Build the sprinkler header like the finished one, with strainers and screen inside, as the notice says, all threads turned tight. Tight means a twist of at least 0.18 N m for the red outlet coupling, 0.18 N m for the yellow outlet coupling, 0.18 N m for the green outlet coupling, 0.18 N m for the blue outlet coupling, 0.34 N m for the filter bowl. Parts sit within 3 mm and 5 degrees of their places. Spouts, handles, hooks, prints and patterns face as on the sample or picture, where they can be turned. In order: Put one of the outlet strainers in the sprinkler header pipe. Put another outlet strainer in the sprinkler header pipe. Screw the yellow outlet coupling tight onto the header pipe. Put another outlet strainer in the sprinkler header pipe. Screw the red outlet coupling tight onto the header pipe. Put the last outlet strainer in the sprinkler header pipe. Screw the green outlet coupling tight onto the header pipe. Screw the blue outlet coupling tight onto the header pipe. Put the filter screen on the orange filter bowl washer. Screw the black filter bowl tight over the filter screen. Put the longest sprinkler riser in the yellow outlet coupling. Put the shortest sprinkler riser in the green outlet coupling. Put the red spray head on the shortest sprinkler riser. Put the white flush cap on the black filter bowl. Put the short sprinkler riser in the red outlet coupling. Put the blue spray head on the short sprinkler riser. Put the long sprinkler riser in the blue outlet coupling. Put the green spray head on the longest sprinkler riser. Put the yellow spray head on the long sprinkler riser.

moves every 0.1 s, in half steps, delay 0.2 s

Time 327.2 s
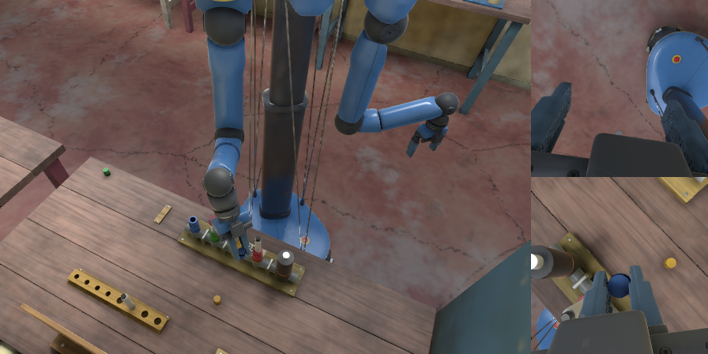C552 R494734359525587457414500449022e479717458 L659754479500600500406500467094e582718480

B500516500
R493500499501500499500 B500508500
hold
hold
hold
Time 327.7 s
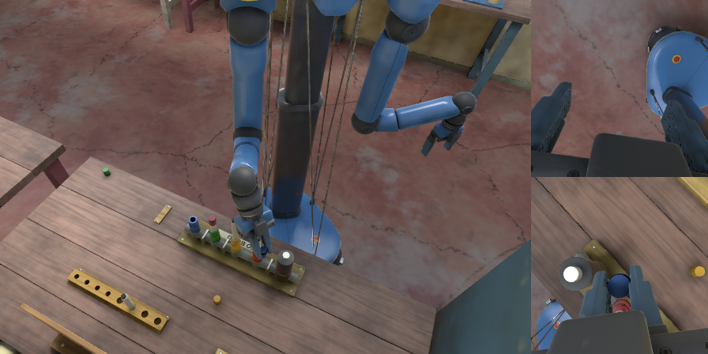C552 R506734360525587457414500449022e492717458 L672754480500600500406500467094e594718481

hold
hold
R502498518
R496498535
R492500551
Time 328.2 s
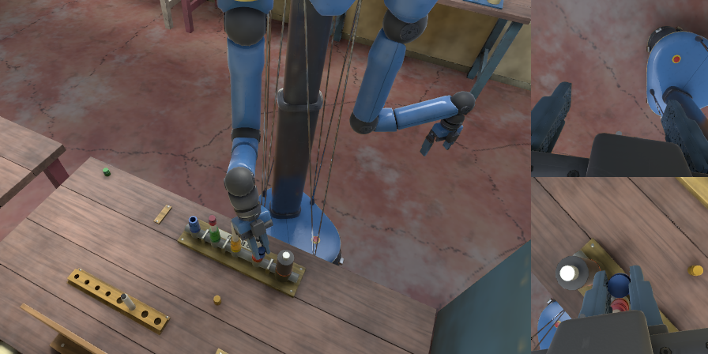C552 R505734360526587457414500449022e492717458 L671754480500600500406500467094e594718481

R491500558
R491500550
R495500534
R499500516
hold
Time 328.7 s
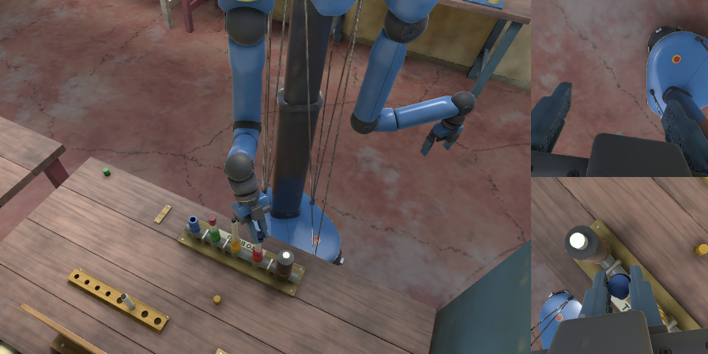C552 R504734373526586457414500449022e492718470 L671754480500600500406500467094e594718481

hold
R500500500
hold
hold
R500500503499500501500
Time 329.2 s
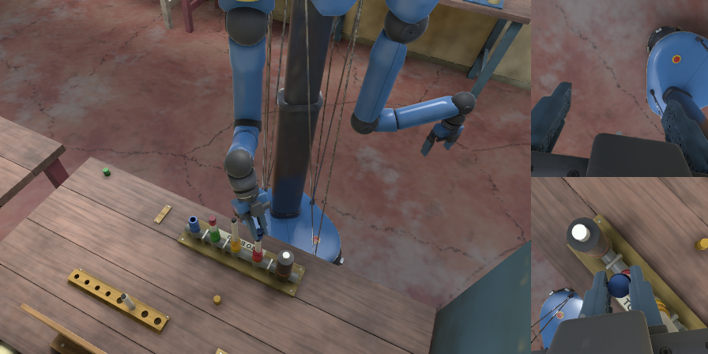C552 R504734375526587457414500449022e492718472 L671754480500600500406500467094e594718481

hold
hold
hold
R496508499
R494516497501500499500
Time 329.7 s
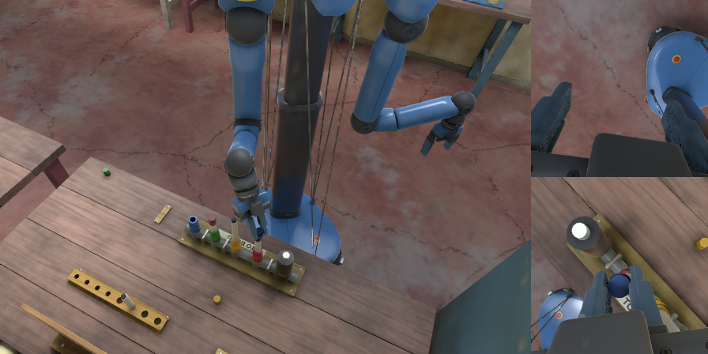C552 R504734375525587457414499449022e492718473 L671754480500600500406500467094e594718481

R496516499
R499514499
R500514500
R501516501
hold
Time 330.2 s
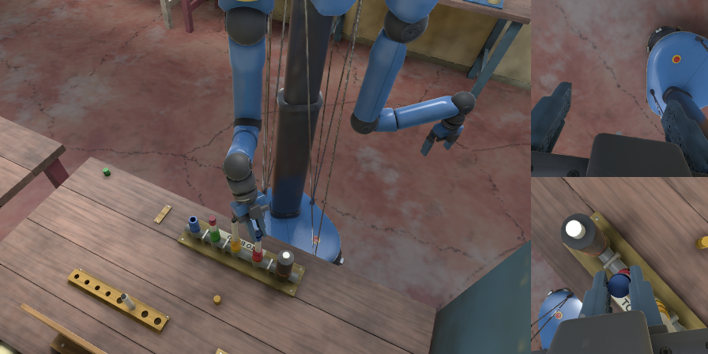C552 R503738375526587457414500449022e492718473 L671754480500600500406500467094e594718481

hold
hold
R500520500506500503500
R499530501507500504500
R499536501507500504500
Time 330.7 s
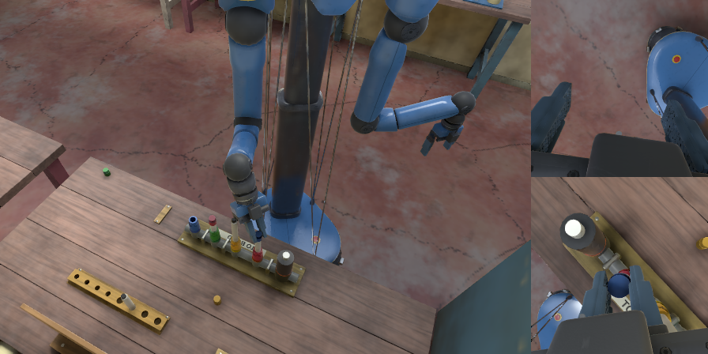C552 R503738375526586456414500449022e492718474 L671754480500600500406500467094e594718481

R499542501510500504500
hold
R499530501
hold
hold
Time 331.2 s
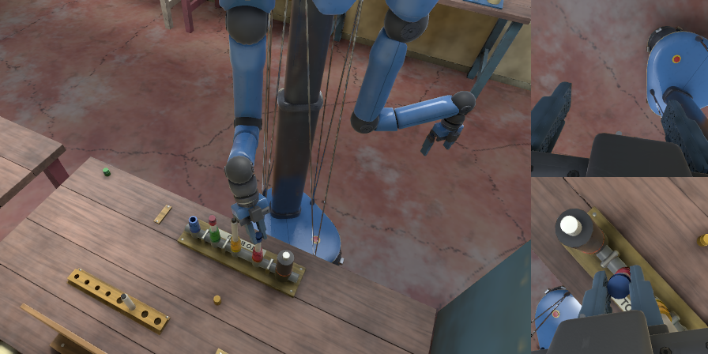C552 R503741375524588458414499449022e492718473 L671754480500600499406500467094e594718481

R500514500503500500500
R499500499499500496500
R499496499
R500496500499500499500
hold
hold
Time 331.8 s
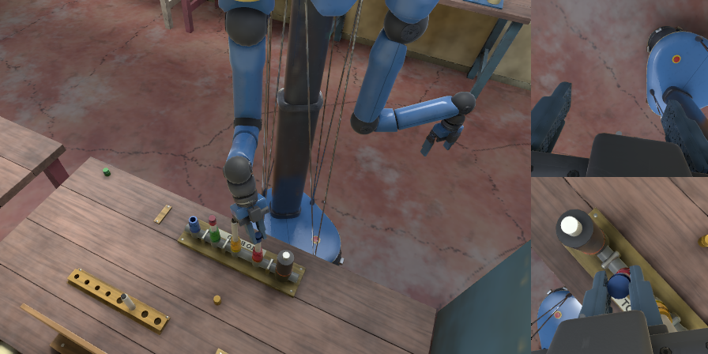C552 R503741375526587458414501449022e492718474 L671754480500600500406500467094e594718481

hold
hold
R500496500499500499514
hold
hold
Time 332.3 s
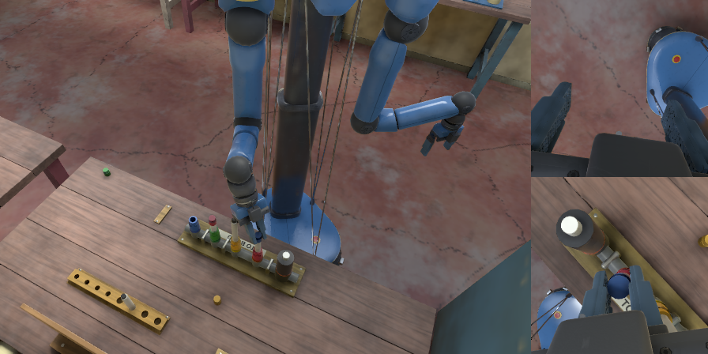C552 R503741375526587458414500449022e492718474 L671754480500600500406500467094e594718481

hold
hold
hold
R500486500
R497458500
